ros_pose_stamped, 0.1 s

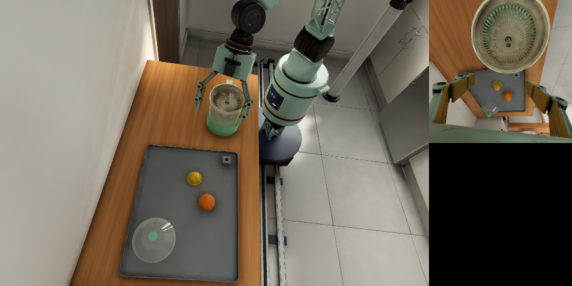R 668 205 186, 32 29 -90, -66 75 0, 147. Base. Camera 1009 666 903, -32 -42 -85, -88 46 10
pose: {position: {x: 0.6680, y: 0.2049, z: 0.1861}, orientation: {x: -0.346, y: 0.912, z: 0.078, w: 0.207}}
gripper: {position: 0.1466}
base: {forward: 0.0000, left: 0.0000, turn_left: 0.000}

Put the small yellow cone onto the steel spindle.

pose: {position: {x: 0.7053, y: 0.2382, z: 0.1681}, orientation: {x: -0.330, y: 0.917, z: 0.076, w: 0.212}}
gripper: {position: 0.1067}
base: {forward: 0.0000, left: -0.0001, turn_left: 0.000}
